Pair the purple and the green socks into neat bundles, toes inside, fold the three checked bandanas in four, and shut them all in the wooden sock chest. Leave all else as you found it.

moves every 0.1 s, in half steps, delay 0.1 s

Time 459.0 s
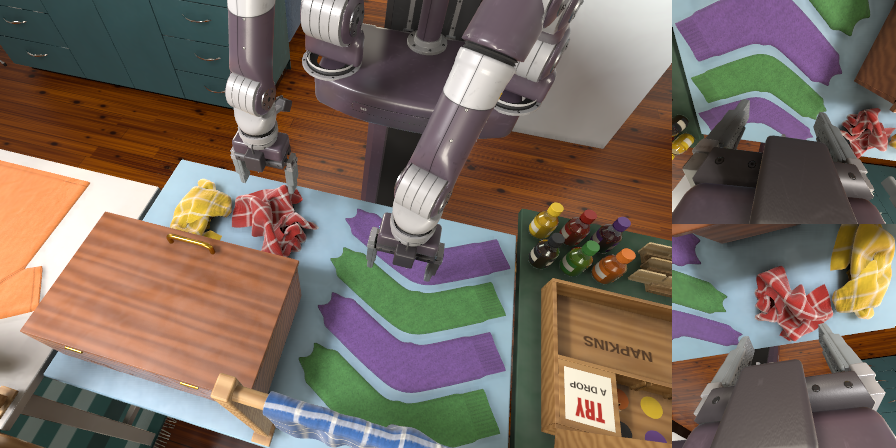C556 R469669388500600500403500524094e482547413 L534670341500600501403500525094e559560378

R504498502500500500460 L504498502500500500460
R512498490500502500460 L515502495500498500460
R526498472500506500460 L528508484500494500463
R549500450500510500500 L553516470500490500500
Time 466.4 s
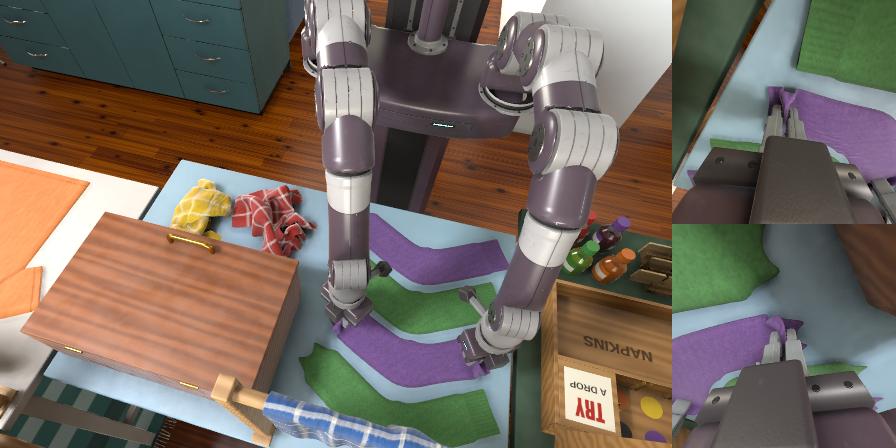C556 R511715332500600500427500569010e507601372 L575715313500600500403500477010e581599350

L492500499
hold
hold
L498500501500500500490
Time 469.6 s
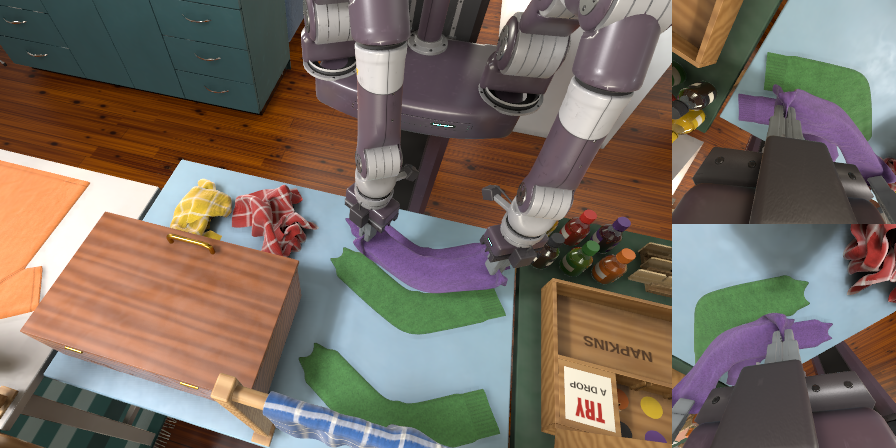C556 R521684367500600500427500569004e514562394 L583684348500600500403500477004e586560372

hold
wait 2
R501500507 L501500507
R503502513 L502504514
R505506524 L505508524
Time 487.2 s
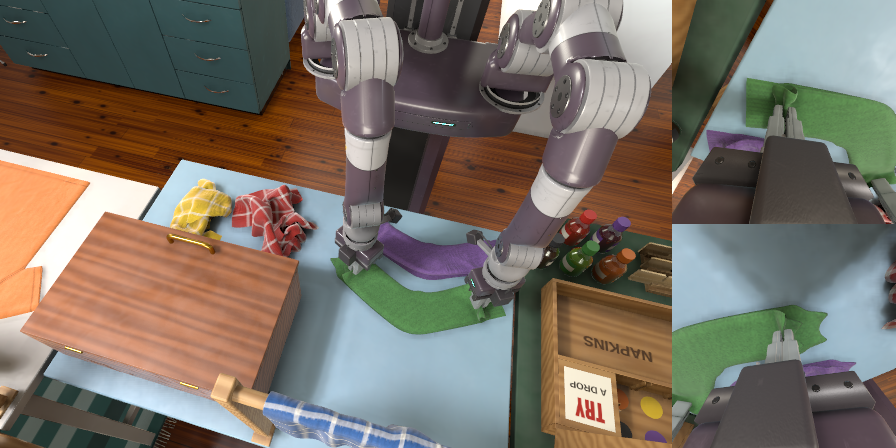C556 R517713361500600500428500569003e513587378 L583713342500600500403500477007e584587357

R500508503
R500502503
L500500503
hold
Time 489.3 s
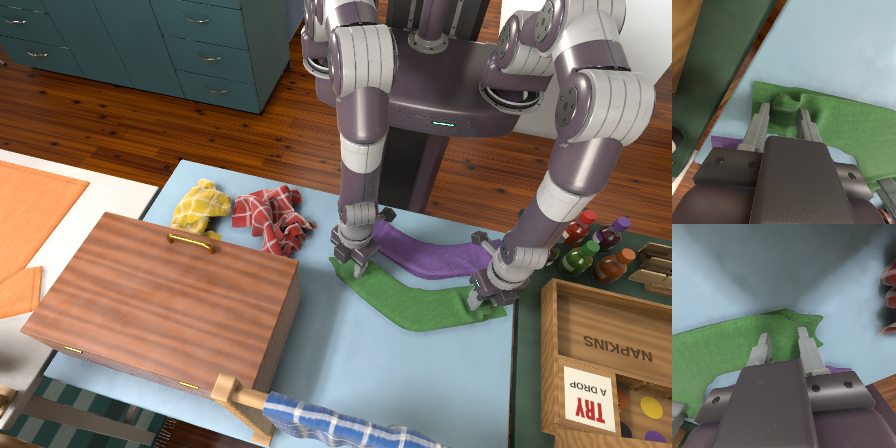C556 R514714364500600500428500569039e512588378 L586714343500600500403500477041e587588356

hold
hold
L501498502
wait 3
R498488504 L498488501
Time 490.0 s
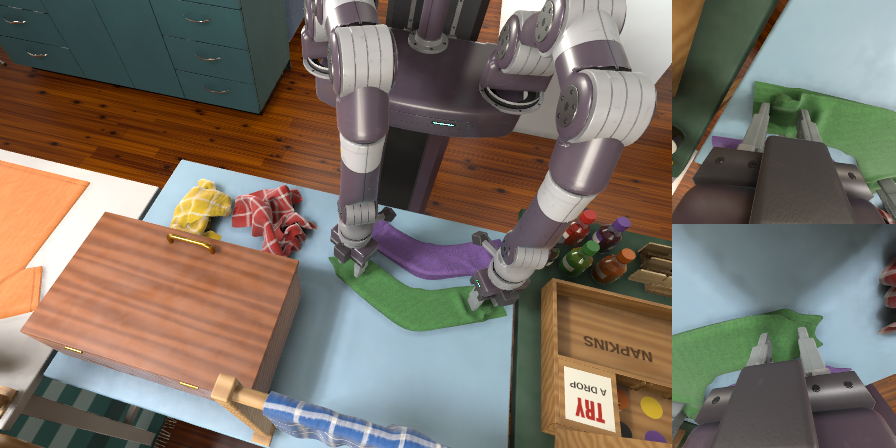C556 R514714364500600500428500569039e512588378 L586714343500600500403500477041e587588356

R497472503 L500474503
R494448502 L500456503
R490430506500498500500 L498446504500502500500
R481426514500494500500 L491450502499508498500
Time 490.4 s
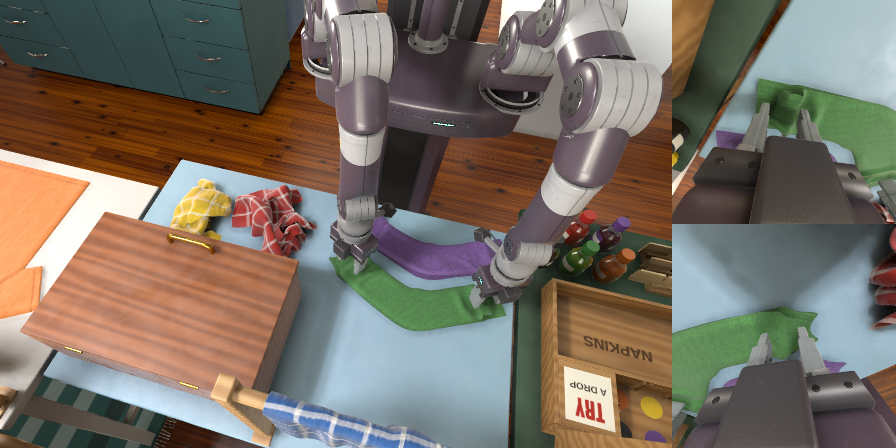C556 R514707364500600500428500569039e510579381 L586708343500600500403500477041e588580359

R470434523500490500500 L483462504500516500500
R454440535502488499500 L470470505500520500500
R440444544502486499500 L456476507500520500500
R428448552500484500500 L444480509500520500500
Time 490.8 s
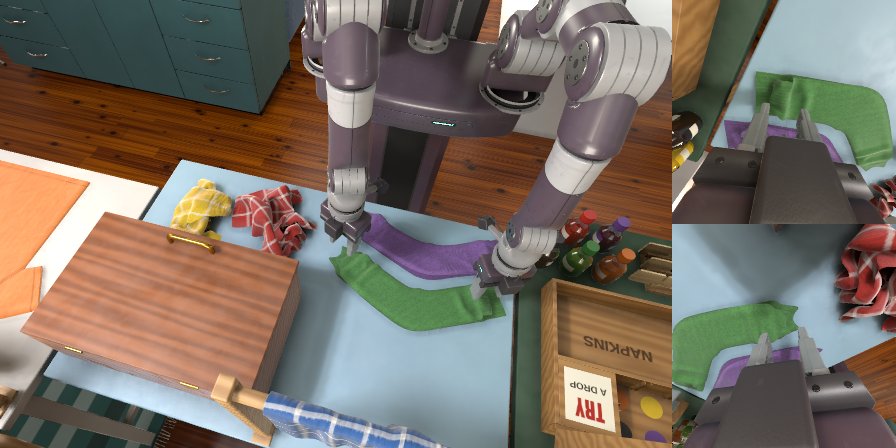C556 R506693369500600500423501563039e503566388 L582700343500600500401500488041e583574362

R423454554501484502500 L437484513500522500500
R422456547501486502500 L437490515500522500500
R422456536501486502500 L435494517500524500500
R424456529501486502500 L431498521500528500500
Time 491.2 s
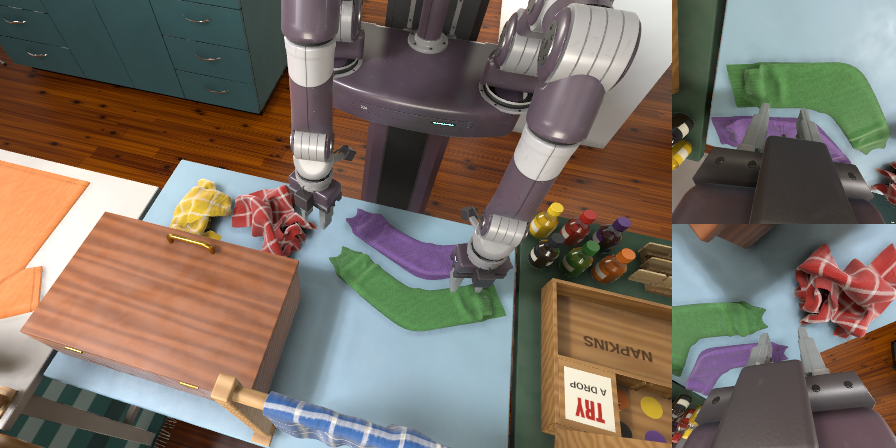C556 R490683379500600499416501555039e491557397 L569697346500600500400500504041e573573365

R423458524501486502500 L424500526500532500500
R423458524501486502500 L418500531501534502500
R425458523501486502500 L414500532501534502500
R425460523501486502500 L410500533501534502500
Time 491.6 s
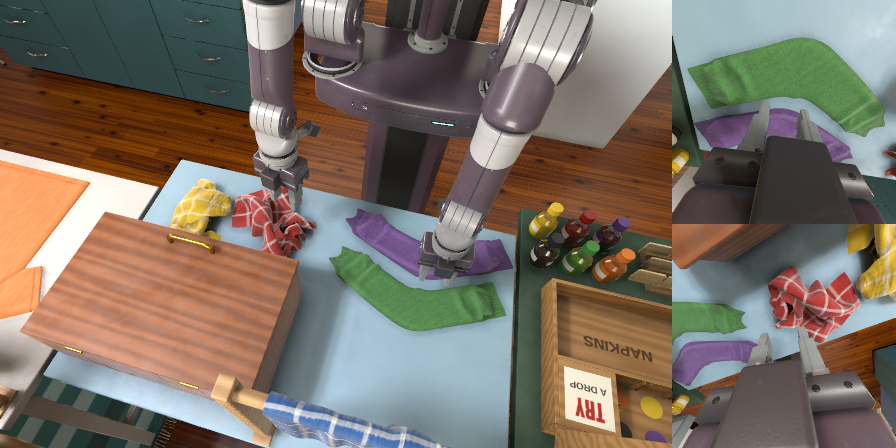C556 R476675383501600499412501547039e484552404 L555698350501600500403501524041e564573369

R425464523501486502500 L408502538501534502500
R426468522501486502500 L408502538500534503500
R431470521500486503500 L410504536498532501500
R435474520500486503500 L415508537500530500500
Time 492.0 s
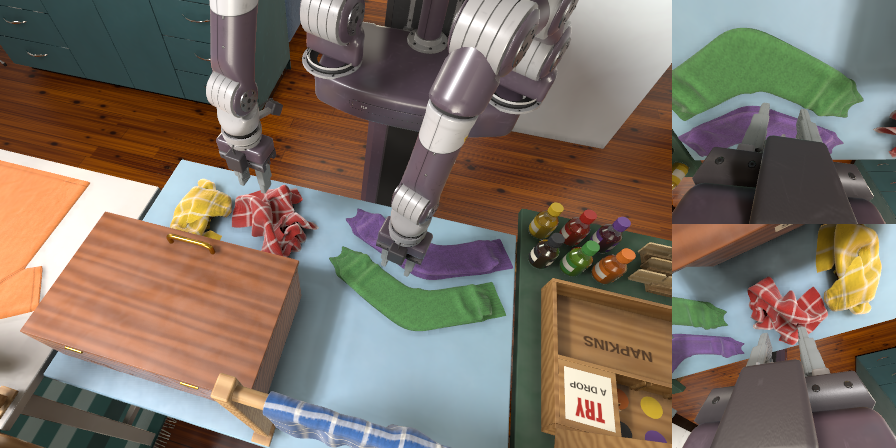C556 R459667387501600500407501536039e475547414 L533698358501600500414501550041e547575378

R442478519501488502500 L420512535501526502500
R448482516501490502500 L427524535500522503500
R455486515501490502500 L437534531500518503500
R469490511501492502500 L456530522501512502500
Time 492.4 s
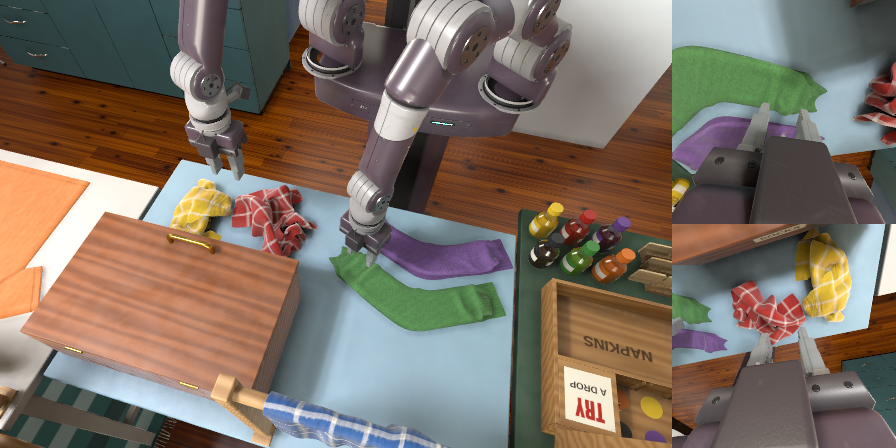C556 R447663390500600500404501528039e471547418 L516702365501600499424501565041e537582383

R482492507 L472520514501508502500
L488510508
R501498502
hold
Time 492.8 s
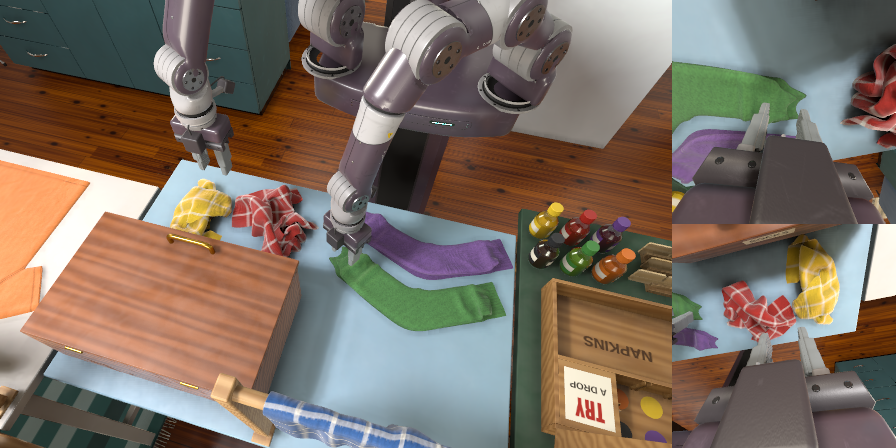C556 R443663391500600500403500526039e470546419 L511706367501600500428501569041e534585384

hold
R501498502
hold
R503498500 L503498500
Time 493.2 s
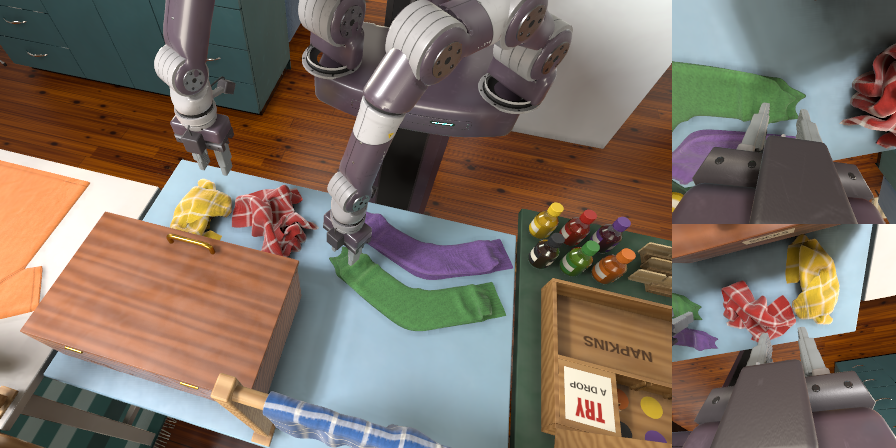C556 R443663391500600500403500526039e470547419 L511706367500600500427500569041e534585384

L504500499
hold
hold
hold
L518510493500496500500
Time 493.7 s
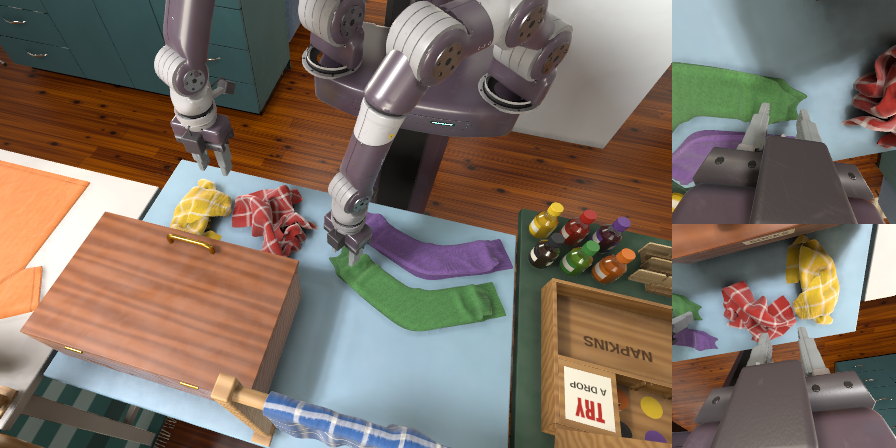C556 R443663391500600500403500526039e470547419 L511706367500600500427500569041e535585384

L529524485500492500500
L525536486
L512538492498496501500
L504524499
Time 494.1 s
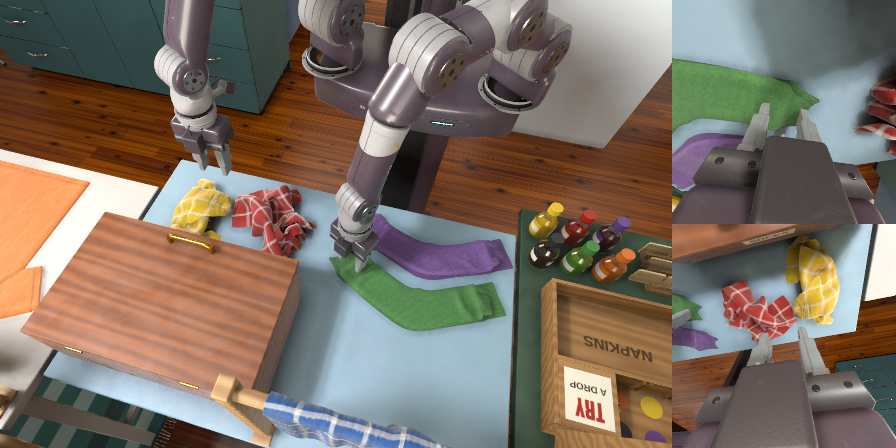C556 R443663391500600500403500526039e470547419 L515712364501600500425500566041e535591381

hold
L503498503500500500497
hold
hold
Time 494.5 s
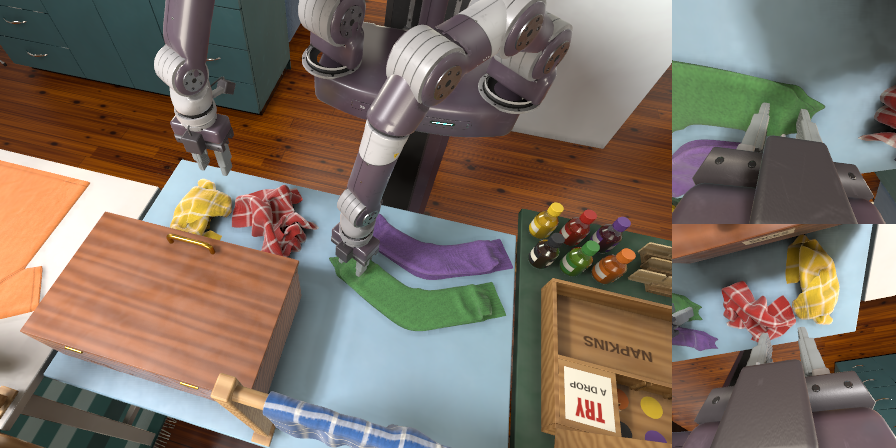C556 R443663391500600500403500526039e470547419 L515714364500600500424500565038e535592381

hold
hold
L501502502
L501502502500500500503
hold
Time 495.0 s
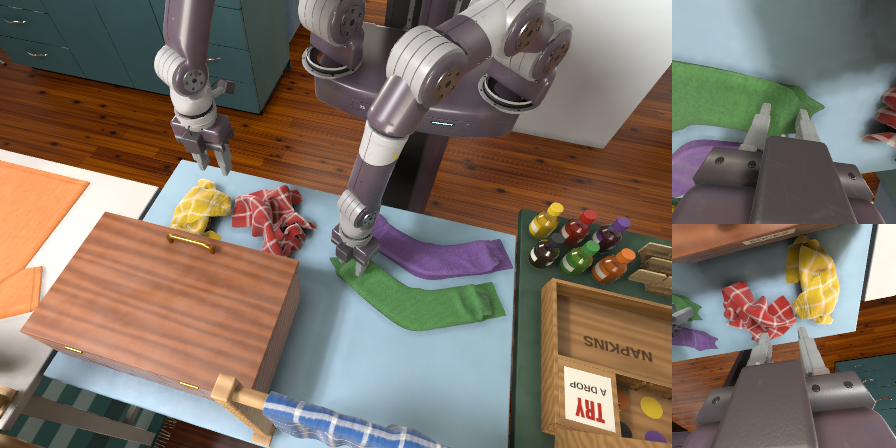C556 R443663391500600500403500526039e470547419 L515714364500600500424500565040e535592381

hold
L503502500500498500497
hold
hold
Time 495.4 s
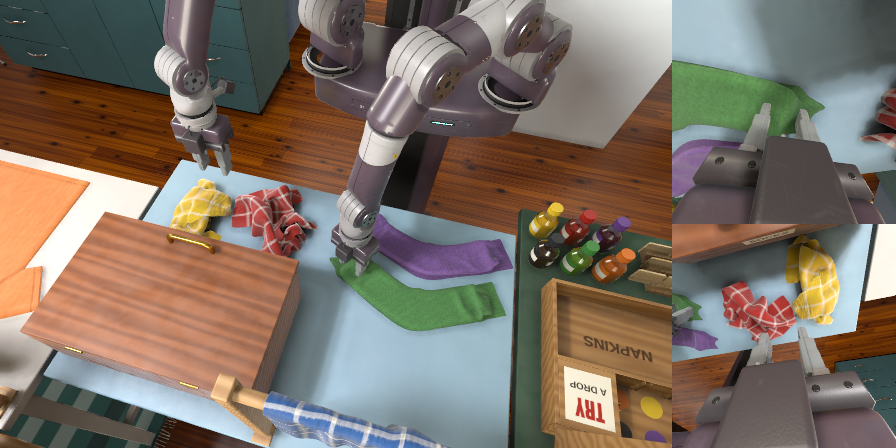C556 R443663391500600500403500526039e470547419 L515715364501600500424501565038e535592381

L504502499500500503490
L507502496500500503490
L512502495500500500490
L513502494500500500490
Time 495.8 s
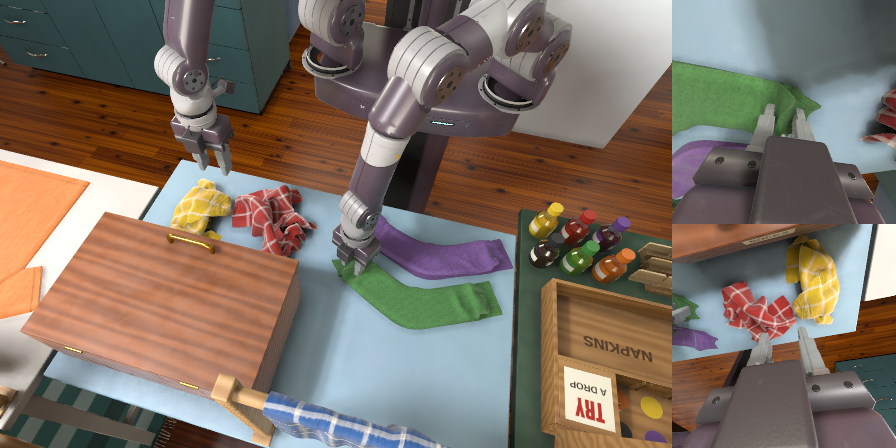C556 R443663391500600500403500526039e470547419 L516715363500600500424500565019e536592380

L512502495500500500490
L510502494500500500491
L510502494500500500495
L510502494
